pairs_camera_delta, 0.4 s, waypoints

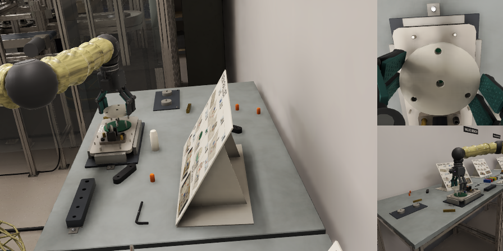R -254 -54 1529, 9 90 43, 94 6 -33, 97. Base. Camera 672, -8 -90 -42

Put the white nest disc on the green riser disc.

position x=-6 y=+14 z=-8 rotation rx=-0.4 ry=-0.1 rz=+0.4 grip=-10
